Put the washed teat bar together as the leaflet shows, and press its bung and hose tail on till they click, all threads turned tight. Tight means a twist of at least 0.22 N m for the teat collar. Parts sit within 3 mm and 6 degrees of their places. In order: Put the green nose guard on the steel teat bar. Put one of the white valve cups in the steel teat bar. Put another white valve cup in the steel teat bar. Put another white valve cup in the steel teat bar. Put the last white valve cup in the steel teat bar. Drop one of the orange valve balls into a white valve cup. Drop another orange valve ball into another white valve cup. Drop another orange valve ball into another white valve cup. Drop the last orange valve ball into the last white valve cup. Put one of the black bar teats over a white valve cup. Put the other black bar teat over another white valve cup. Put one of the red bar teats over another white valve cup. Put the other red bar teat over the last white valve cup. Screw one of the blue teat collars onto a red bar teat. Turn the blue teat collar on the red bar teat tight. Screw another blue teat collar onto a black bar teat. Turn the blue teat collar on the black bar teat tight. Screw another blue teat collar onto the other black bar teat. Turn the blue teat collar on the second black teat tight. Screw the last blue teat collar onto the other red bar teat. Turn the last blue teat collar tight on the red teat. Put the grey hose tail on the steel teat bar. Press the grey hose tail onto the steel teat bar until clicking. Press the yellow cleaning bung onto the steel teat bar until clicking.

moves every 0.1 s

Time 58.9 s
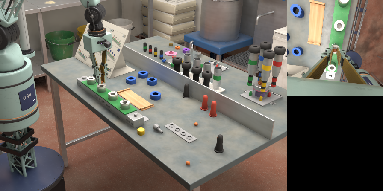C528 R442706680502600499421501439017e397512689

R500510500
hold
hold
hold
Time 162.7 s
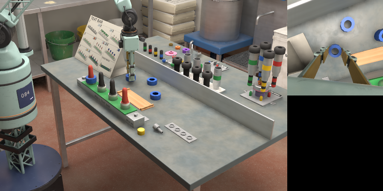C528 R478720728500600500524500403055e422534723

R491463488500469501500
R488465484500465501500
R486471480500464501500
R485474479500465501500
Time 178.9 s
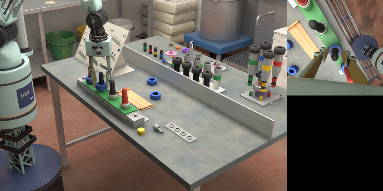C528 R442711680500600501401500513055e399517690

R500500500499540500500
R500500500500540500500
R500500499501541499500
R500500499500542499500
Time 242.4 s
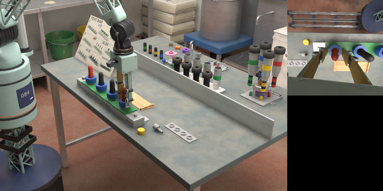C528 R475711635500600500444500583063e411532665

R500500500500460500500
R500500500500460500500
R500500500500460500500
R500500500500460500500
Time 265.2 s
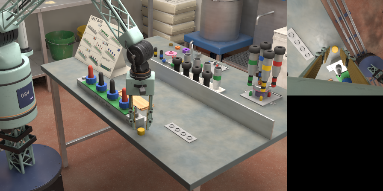C528 R494723599500600500400500503048e423556642

R500516500
R500513500
R500507500
hold
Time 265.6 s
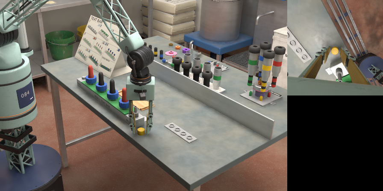C528 R494728599500600500400500503048e425559641

hold
R500500500500500500474
hold
hold
hold
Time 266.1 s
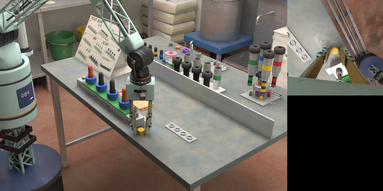C528 R494728599500600500400500503035e425559641

hold
hold
hold
hold
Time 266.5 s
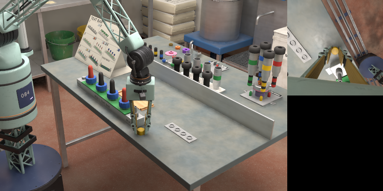C528 R494728599500600500400500503032e425559641

R500494500
R500485500
R500468500
R500454500
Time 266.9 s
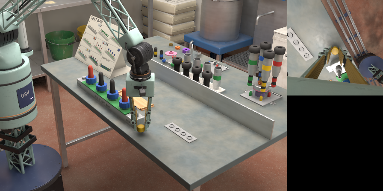C528 R494722599500600500400500503032e422555643

R500442500
R500438500
R500441500
R500449500
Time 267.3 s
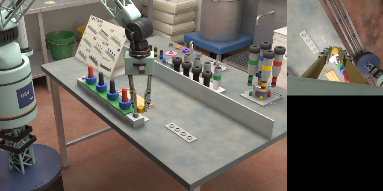C528 R494696599501600500400501503032e413542649

R500466500
R500480500
R501493499
R501498500500500500500
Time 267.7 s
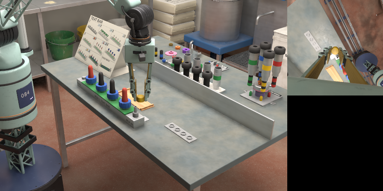C528 R494685599500600500400500503032e409538651

hold
hold
B499500500
B492504500
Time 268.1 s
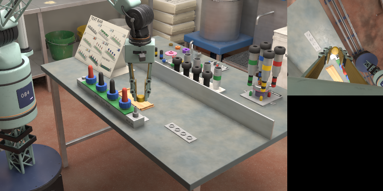C528 R494686599500600500400500503032e409538651

B479512500
B465520500
B456525499
B454526499
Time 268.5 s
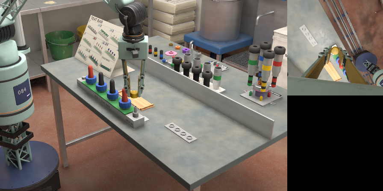C528 R485686611500600500400500503032e401538662

B458524499
B468518500
B483510500
hold
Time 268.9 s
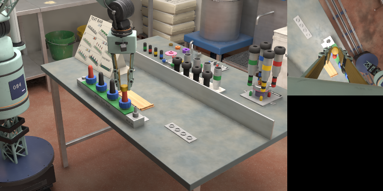C528 R475685624501600499400501503032e390537676

hold
hold
hold
R499500500
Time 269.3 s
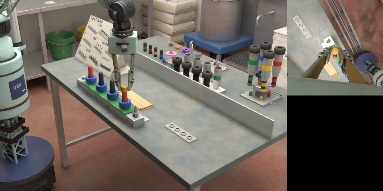C528 R476686623500600500400500503032e391538675

hold
hold
hold
R497500505500499500500
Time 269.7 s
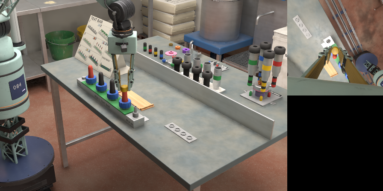C528 R476686623500600500400500503032e391537675

R492499512500497500500
R484496526500490500500
R475494539500481500500
R468493550500473500500
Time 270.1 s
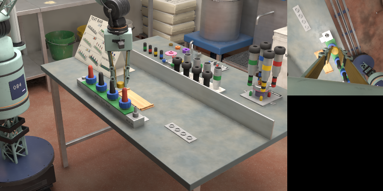C528 R469685633501600500401501487032e386530682

R464492555500467501500
R464493558501463502500
R463493559501460503500
R463493558502457503500
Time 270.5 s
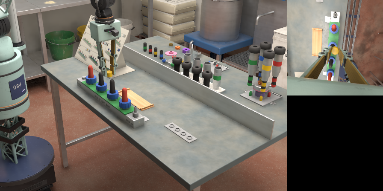C528 R453682658502600498421500438032e374517697

R464493557502456503500
R464493557502454503500
R463493558502453503500
R463494557502452502500
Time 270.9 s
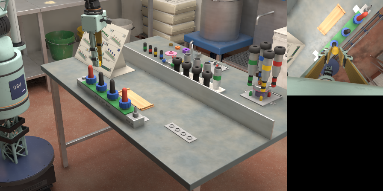C528 R438679682502600498478498402032e362507711

R463498557502452502500
R464507557502453502500
R466517555502454503500
R470531548502456503500
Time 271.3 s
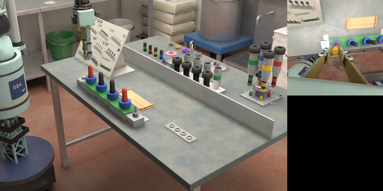C528 R422682706502600497546497411032e353502723

R475543540503459502500
R483550527503467501500
R490549516502475501500
R495541507502484501500
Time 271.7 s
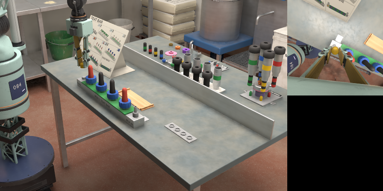C528 R414701719500600499584499445032e367508726

R498532503501490500500
R499521500501495500500
R500514500
R500508500
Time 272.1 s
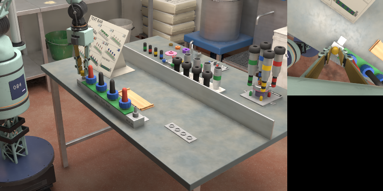C528 R413712720500600500588501453032e378514724

R501505501
hold
hold
hold
hold
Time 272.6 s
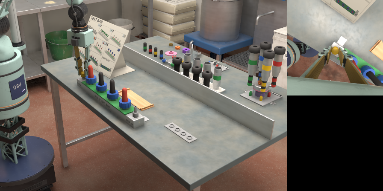C528 R413713720500600500588500453032e380515724

hold
R500501499
R499504498
R499505498
R500506499
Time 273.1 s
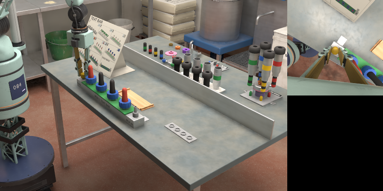C528 R413714719500600500588500453032e381516723

R500506500
R500506500
R500507500
R500509500
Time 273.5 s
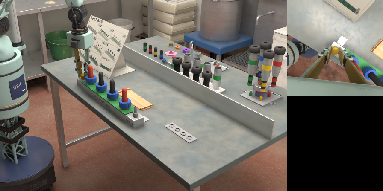C528 R413716719500600500588500453032e382517723

R500510500
R500512500
R500513500
hold
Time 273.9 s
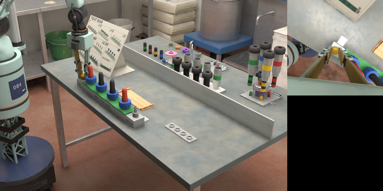C528 R413717719500600500588500453032e384518723

hold
R500505500
R500502500
R500500500
R500499500
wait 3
R500499500500500500514
hold
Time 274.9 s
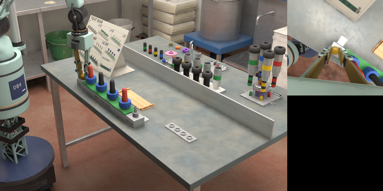C528 R413717719500600500588500453032e384518723

hold
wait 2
R500500500
hold
hold
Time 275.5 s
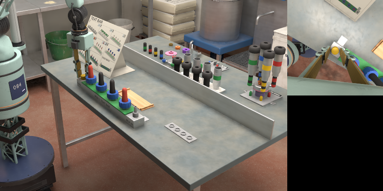C528 R413717719500600500588500453046e384518723

R500494500
R500485500
R500468500
R500454500
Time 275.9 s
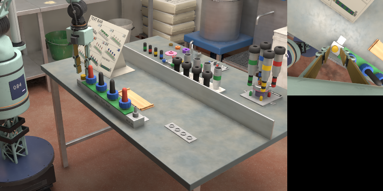C528 R413707719500600500588500453046e376513724

R500442500
R501440500
R500450500
R500463500
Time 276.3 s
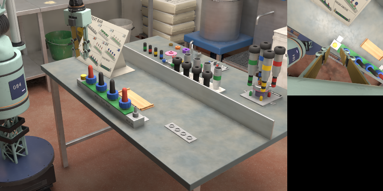C528 R413684719501600500588499453046e351501727

R501478500
R500487500
R500496500
hold
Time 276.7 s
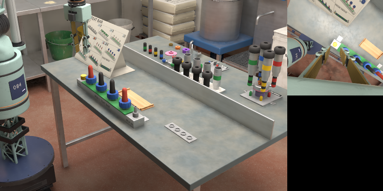C528 R413679719500600500588500453046e345498728

hold
hold
hold
hold
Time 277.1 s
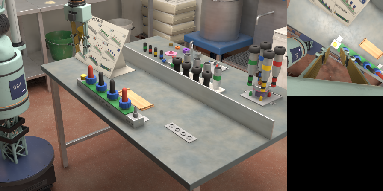C528 R413679719500600500588500453046e345499728

hold
hold
hold
hold
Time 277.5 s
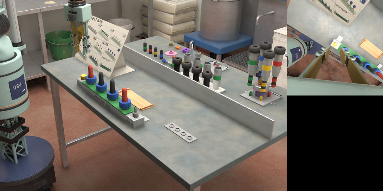C528 R413679719500600500588500453046e345499728

done
